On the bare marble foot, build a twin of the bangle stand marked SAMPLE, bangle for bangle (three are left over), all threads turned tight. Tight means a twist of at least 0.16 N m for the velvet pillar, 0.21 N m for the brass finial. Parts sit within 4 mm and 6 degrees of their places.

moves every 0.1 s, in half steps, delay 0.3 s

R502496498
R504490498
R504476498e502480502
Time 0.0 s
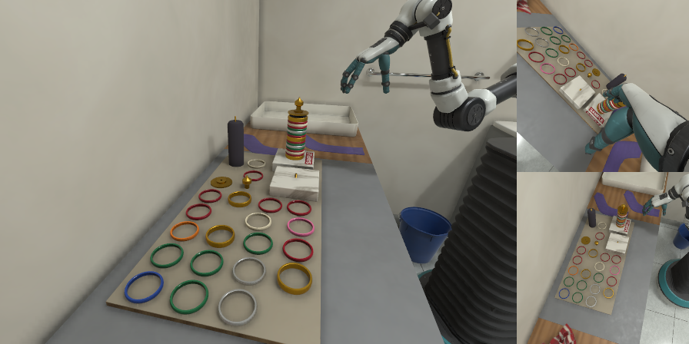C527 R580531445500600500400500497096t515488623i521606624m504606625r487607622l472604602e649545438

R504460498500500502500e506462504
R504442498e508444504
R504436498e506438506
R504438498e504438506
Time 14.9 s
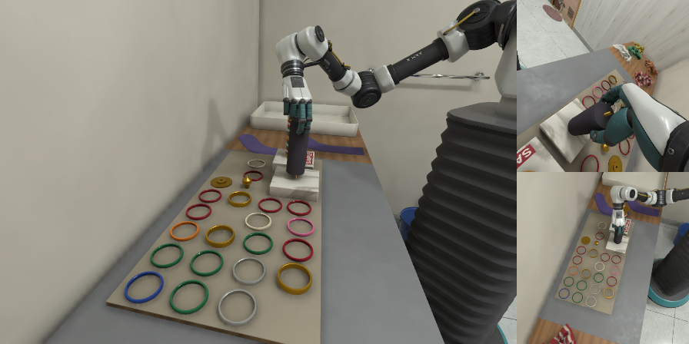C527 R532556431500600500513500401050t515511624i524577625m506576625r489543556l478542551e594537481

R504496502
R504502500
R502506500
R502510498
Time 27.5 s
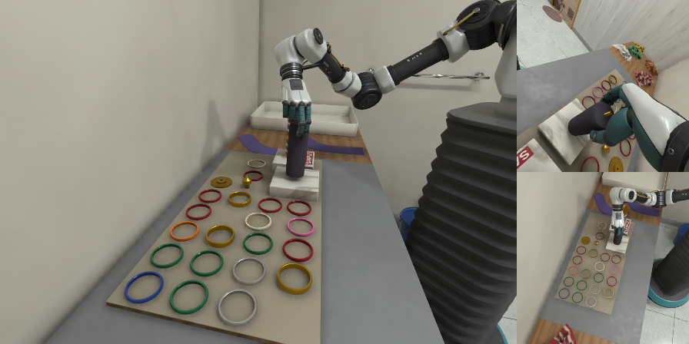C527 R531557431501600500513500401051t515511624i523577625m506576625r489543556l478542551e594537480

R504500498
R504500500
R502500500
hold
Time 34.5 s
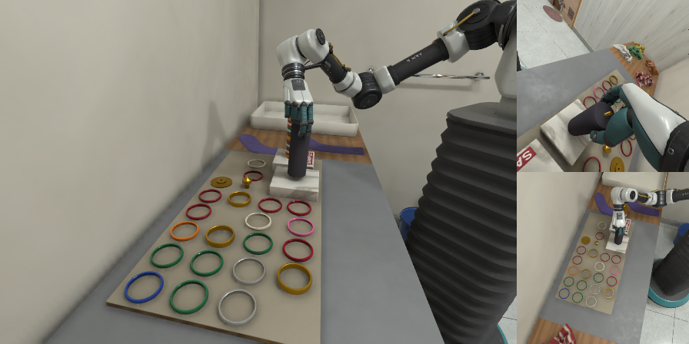C527 R533557431501600500513500401051t515510624i523576625m506576625r489543556l478542551e595538482

hold
hold
hold
R506496500
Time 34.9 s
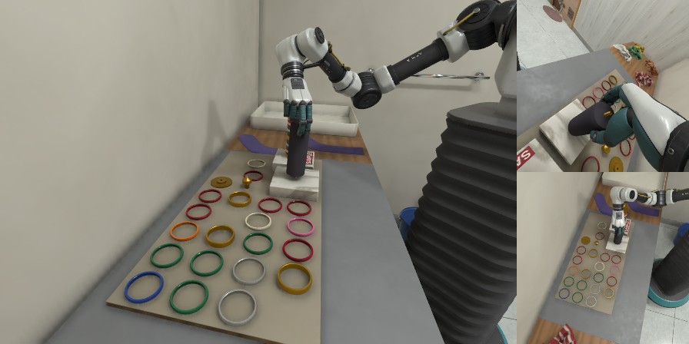C527 R532557431501600500513500401051t515510624i523576625m506576625r489543556l478542551e594537481

R508496500
R508496500
R506496498
hold
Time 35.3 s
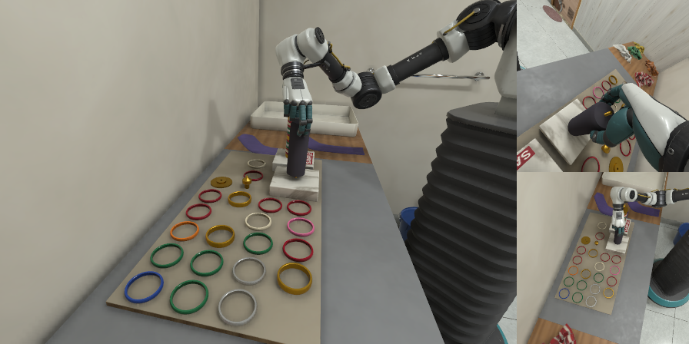C527 R532557431501600500513500401051t515510624i523576625m506576625r489543556l478542551e594537481

hold
hold
hold
R504498500
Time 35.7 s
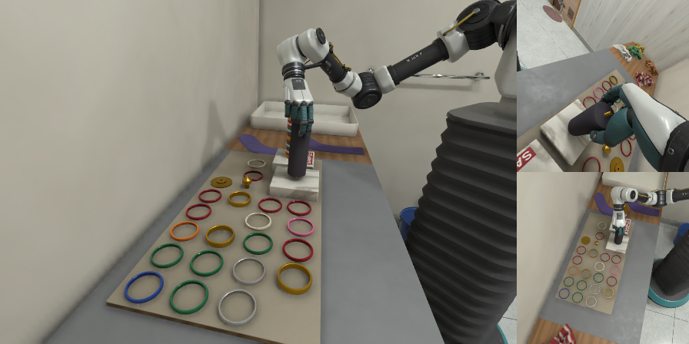C527 R533557431501600500513500401051t515510624i523576625m506576625r489543556l478542551e595538481

R504504500
R502508500
R502510500
R502508498
R504506498
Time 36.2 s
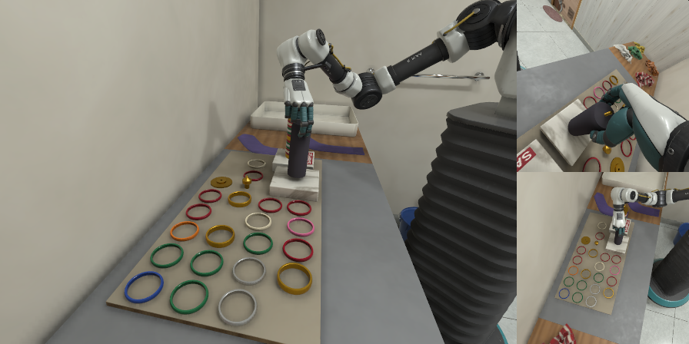C527 R533558431500600500513500401051t515510624i523576625m506576625r489543556l478542551e595538482

R504502498
hold
R504494498t503525497i500490499m500490498
hold
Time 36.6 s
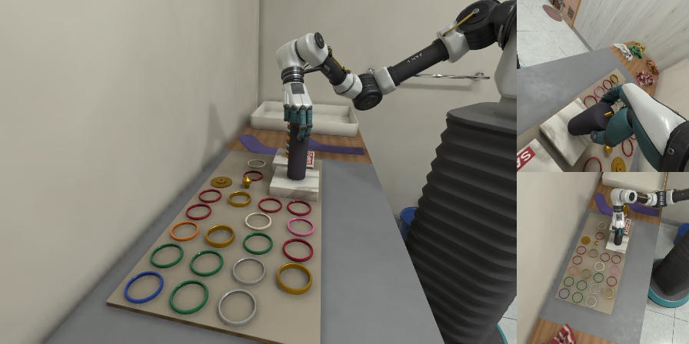C527 R533560431500600500513500401051t514510624i523576625m506575624r489543556l478542551e595539481

hold
hold
hold
hold
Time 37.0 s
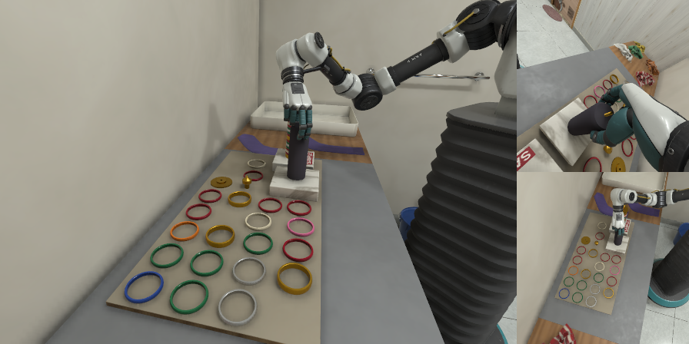C527 R532560431501600500513500401051t514510624i524576625m506575625r489543556l478542551e595539481

R504496498500542502500
R504496500502588502500t503523497
R504496500500618502500
R502496500500622502500
R502496498498620502500
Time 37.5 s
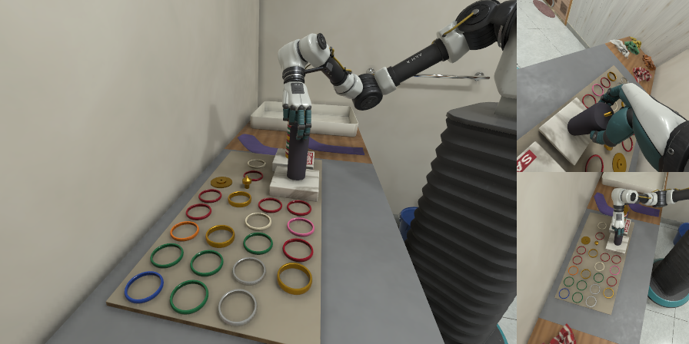C527 R532560431500600500498500400050t514510624i524576626m506575625r489543556l478542551e596539483

R502496498500616502500t505522497i498491498m500491497
R502498498500614502500t502511499i499495499m500495499
R502498498500614500500t499500500i501500500m500499500
R504498498500616500500t500499500i501501500m500501500
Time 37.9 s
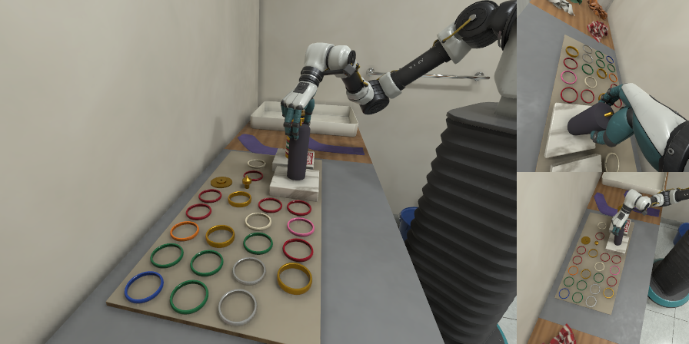C527 R532560432500600500423500436051t514510624i524576626m506575625r489543556l478542551e608548487

R504498500500618500500i500501500
R504498500502612500500t501500500i500502500m500502500
R506498500502572500500t500497500i500504500m500503500
R508496500504524500500t501495500i500509500m500510500r500498504l501498502
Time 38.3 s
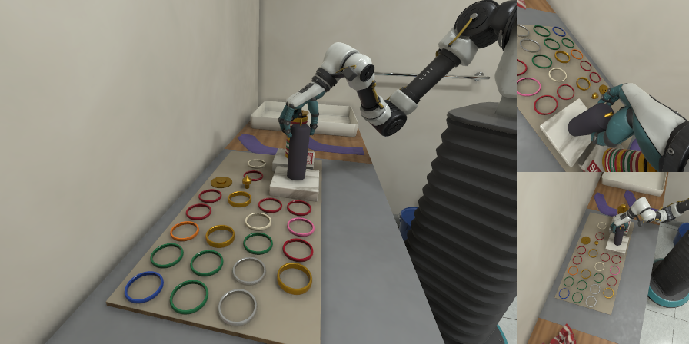C527 R532560432500600499400500503054t513508624i525577625m506577625r489543556l478542551e613559460

R506498502502462500500t501497500i499508500m500510500r500499503l501497503
R504496502502418500500t501501500m500507500r500498507l501498506
R502496500502392500500t501503500m500501500r500500504
R504496498500386500500m500498500r500500504l500500503
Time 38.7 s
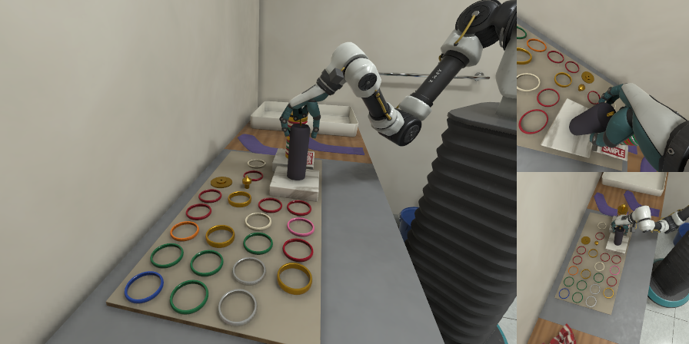C527 R532560432500600500404500526066t514504624i525585626m506586625r490542558l478540553e614560451

R504496496500386500500r500500502l500500502
R506496496498386498500r500500502
R506494496498386498500l501500502
R504494496498386498500r500500501
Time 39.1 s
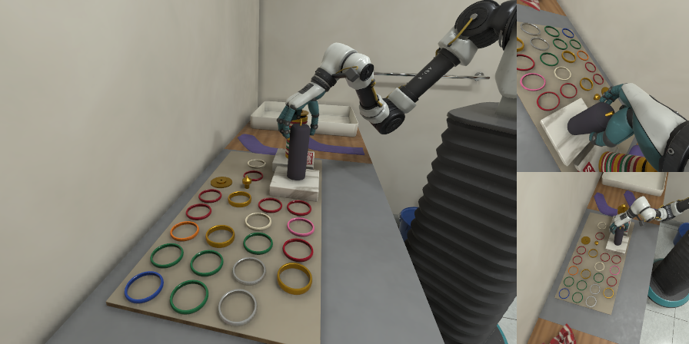C527 R532560432500600501409500458065t515507624i524586625m506587625r490541563l478539557e611554478

R502494496498384500500t500505500i500495500m500495500r500499502
R502494496498380500500
R504494498498384498500t500505500i500495500m500495500
R504494496498420498500i500499500m500499500
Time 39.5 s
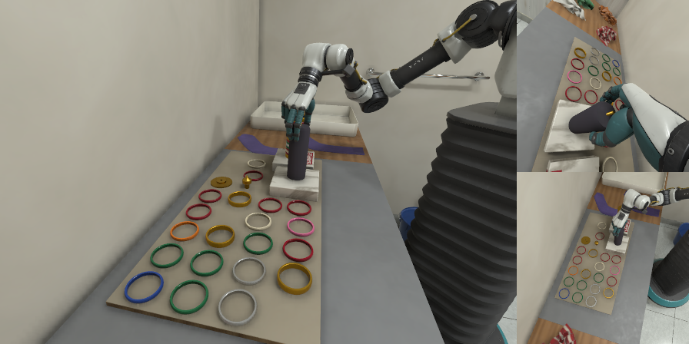C527 R533560432500600502461502408063t515508624i524586625m506585625r490541565l479539559e603542491

R504494496498470500500t500510500i500496500m500496499r500500498l500500499
R502496500500536500500t501519498i499492499m500492498r500500497l500500497
R502496500500584500500t501522497i499491499m500491498l501500497
R502498500498614500500t501514498i499496499m500496499r500500497
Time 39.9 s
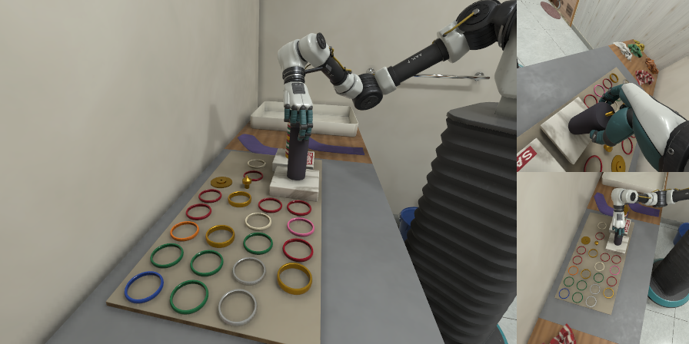C527 R533560431500600501513501401056t515511624i524581625m506581625r490540566l479539559e596539482

R502496498498618502500t501509499i500498500m500498500r500500497l501501497
R502496496498618502500t501506500i500498500m500499500
R502496496500616502500t501505500i500498500r500500497
R500498496500614502500t502504500r500501497l500500498
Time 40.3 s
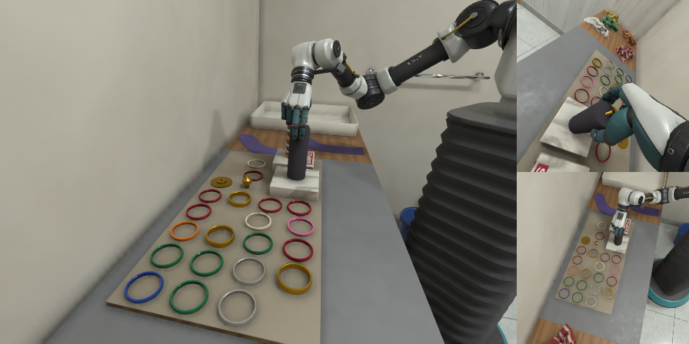C527 R533560432500600501463501407051t515513624i524580625m506579625r490540563l479539556e602540491

R500498496500614502500i499499500l500501498
R500498496500614500500t502505500
R502498498500616500500t502507500i499498500r500501499l500501499
R502498498502614500500i500498500r500501499
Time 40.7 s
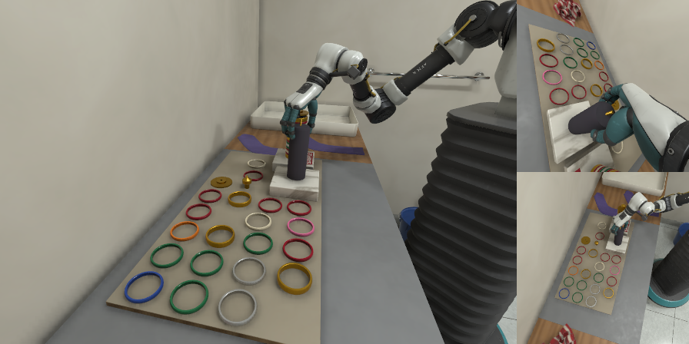C527 R532560432499600500407499464053t515512624i524580625m506580625r490541559l479540553e611555477

R502498498502580500500t501503500i500499500m500499500
R502498496502536500500t500499500i500501500m500501500r500499501
R502498500502474500500t500497500i500503500m500503500r500499501
R502498500502424500500t500495500i500505500m500505500
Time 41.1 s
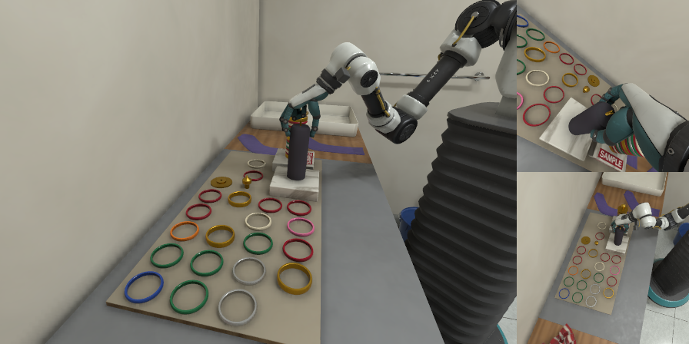C527 R533560432499600499403500526053t515512625i523580625m506580625r490542558l478541552e614560455

R502496502502394500500i500505500
R504494500502386500500
R506494498500386500500m500502500r500500502l500498502
R506496494500386498500r500499504l500498503
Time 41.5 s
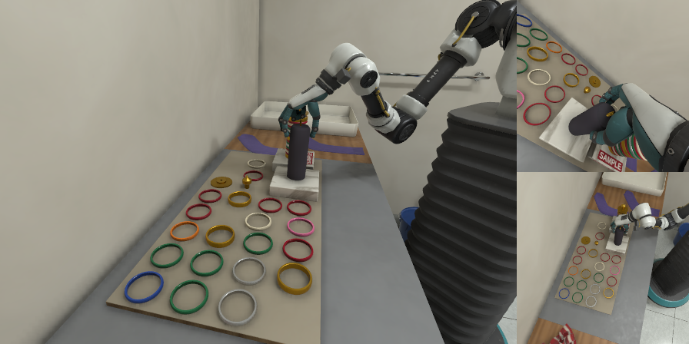C527 R532560432499600500400499497062t514508625i523585625m506584625r490541558l478541552e614559462

R506496494498386498500t501500500l501498503
R504496496498384498500r500500504l501500505
R502494498498384500500t500503500i500497500m500497500r500500504l500500505
R502494498498382500500t500504500i500495500m500495500
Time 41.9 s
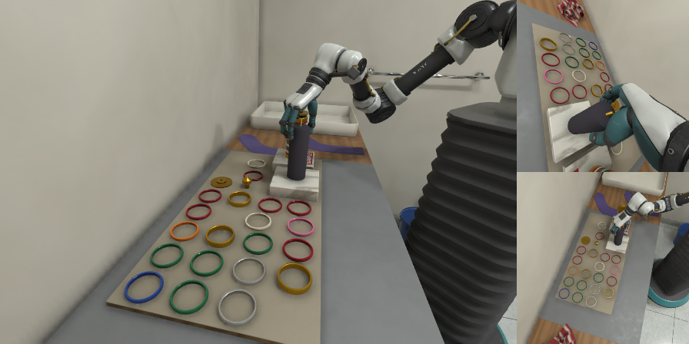C527 R533560432500600502422501438064t514507625i523586625m506586625r490540561l478539554e610551484

R502494498498380500500t500504500
R504494496498410498500t500504500i500496500m500496500
R504494496498458498500t500504500
R504496500500524500500t500501500i500499500m501500500
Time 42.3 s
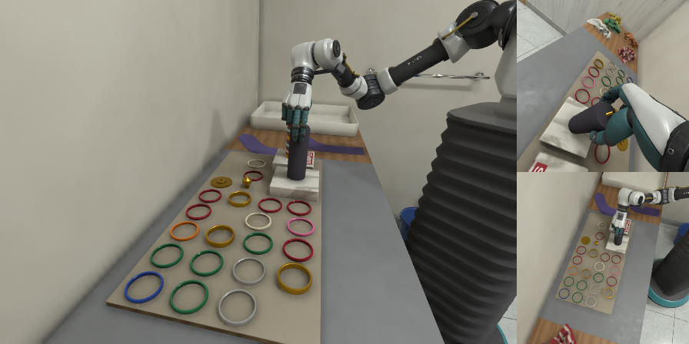C527 R533560432499600501485501401058t515509625i523582625m506583625r490540566l478539560e601540490

R502496500500576500500t500508500i500497500m500498500r500500499l501500499
R502496502500608500500t501516498i500493499m500494499r500500497l501500497
R502496498498618500500t501519497i499491499m500492498
R502498496498618502500t502516498i499492499r500500497l501500497
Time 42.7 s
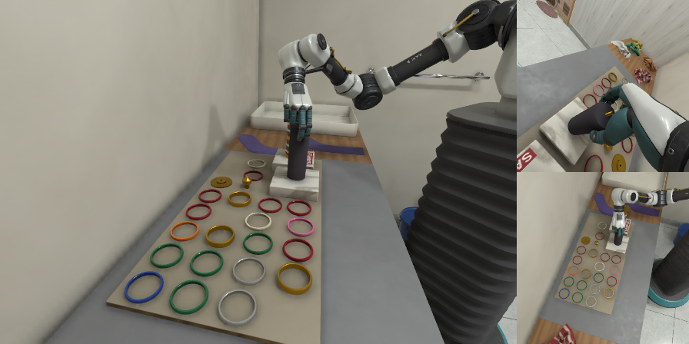C527 R533560431499600500502500400055t515510625i523580625m506580625r490540566l478539560e596539483

R502496496500616502500t502513499m500492499r500500497l501500497
R502496496500614502500t502511499i500493499m500494499
R500496496500614502500t502509500i500494500m500495500r500500497l500500498
R502496498500614502500t502506500i500496500m500497500r500500497l500500498
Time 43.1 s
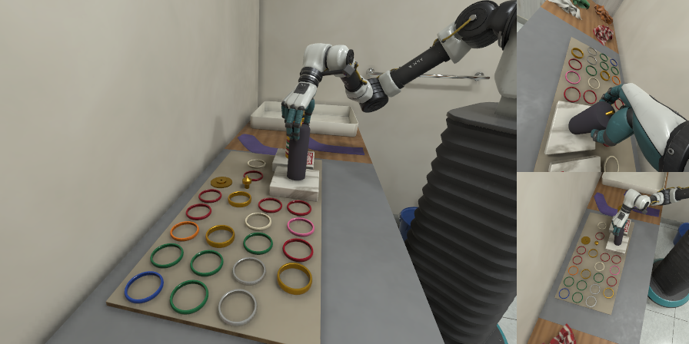C527 R533560432500600500435500424052t514513624i523579625m506579625r490540562l479539556e606543492

R502496498500616500500t503506500r499501498l500501498
R502498498502616500500t503506500i499498500m500498500r499501500l500501500
R504498498502588500500t501503500i500499500m500499500r500501500
Rt499500500i501500500m500500499r501499501l500499501
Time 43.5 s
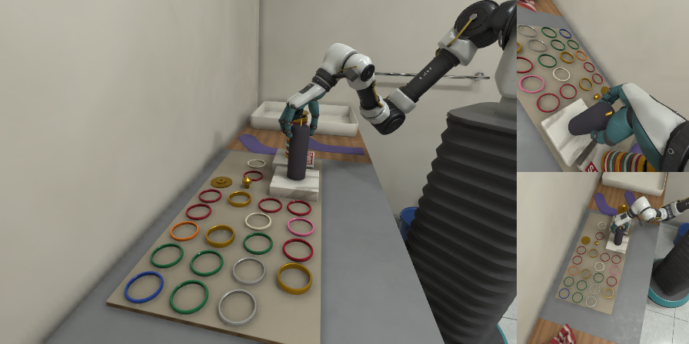C527 R532560432499600499401499487053t514511625i524579626m507579626r491540559l479539553e613557471

R502498500502484500500t499497500i500502500m500502500
R502498500502432498500t499495500i500504500m500503500
R504496502502398500500t500494500i499507500m500507500r500500502l500500502
R504494500502386500500t501497500m500505500r499500502
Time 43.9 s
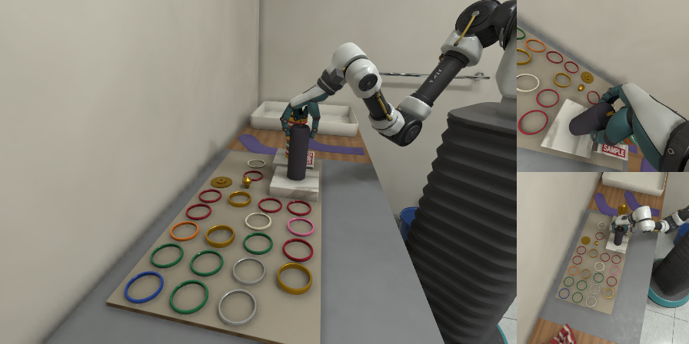C527 R532560431499600500405499531055t514510625i524579626m507581625r491539559l479539554e614560450

R504494498500384500500t501500500r499501505
R504494494500386498500l500500502
R506496494498388498500
R504496494498386498500t501501500r500500502l500500502
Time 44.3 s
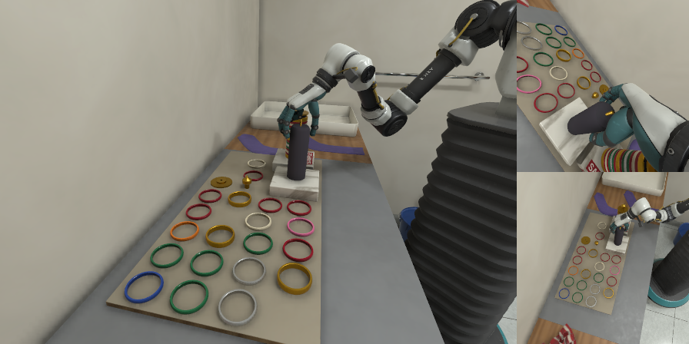C527 R532560432499600501404500473066t514506625i524586626m507586625r491539561l478539556e613558468

R504496498498384498500m500499500l501500503
R502494498498380500500t500504500i500496500m500495500r500500501
R502494498498378500500t500504500
R502494496496402500500t500504500m500495500
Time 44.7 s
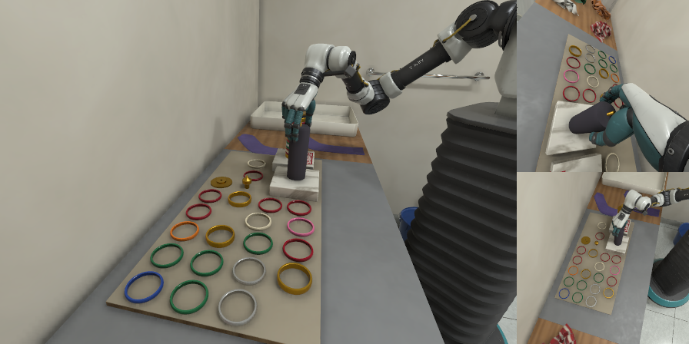C527 R533560432500600502446501416065t515507625i523586626m507586626r490540565l478539558e607545491

Rt500504500i500496500m500497500
R504494498500486500500t500501500i500500499m500499500
R506494500500502500500t500507499i500497499m500497499r500500499l500500499
Rt501516498i500494499m500493498r500500497l500500497
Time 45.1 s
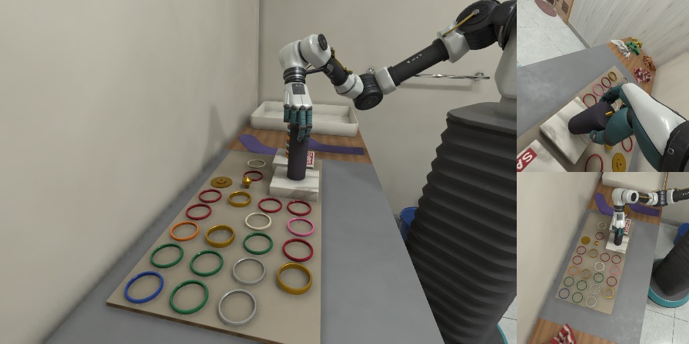C527 R533560431499600500512500401057t515510625i523582626m507581626r490540566l479539560e597539483

Rt502522497i499491500m499490498
R502496496t502513499i500496500m500494499r500500497l501500497
R502496496500508500500t501509499i500498500m500496499r500500497l501501497
R502496498500544500500t501506500i500499500m500498500
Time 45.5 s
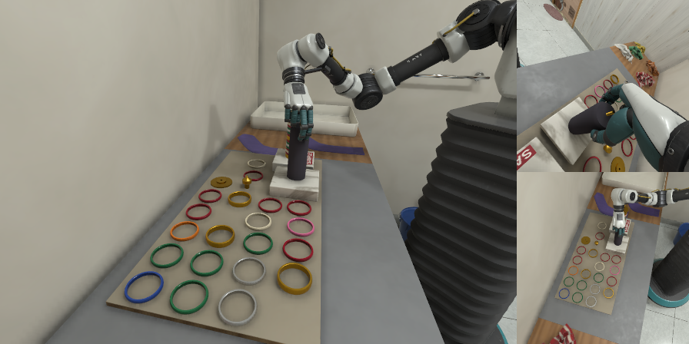C527 R533560432499600500513500401052t514512624i524579625m506579625r490540564l479539558e596539483

R502498498500586500500t500504500i500501500m500499500r500500497l500500498
R502498500500614500500l500500498
R502498498500620502500m500499500r500501498
R502496498500616502500t502505500l500501499
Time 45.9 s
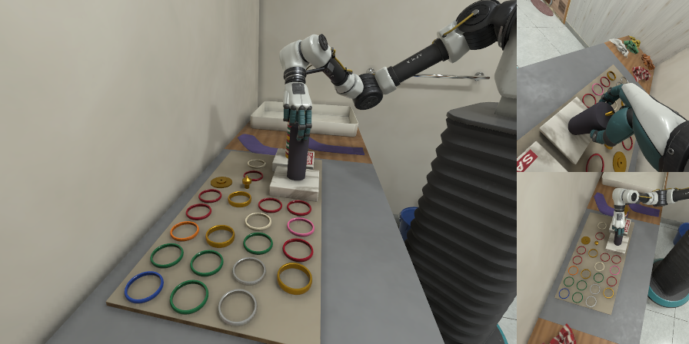C527 R533560432500600500489500401053t515511624i524580625m506579625r490540561l479540555e599539488

R502498496500614502500t502506500i499498500m500497499l500501499
R500498498500614502500t502509500i499495500m500494499r499501499
R500498498500614502500l500501499
R502496498500614500500t502510499r500501498l500501499
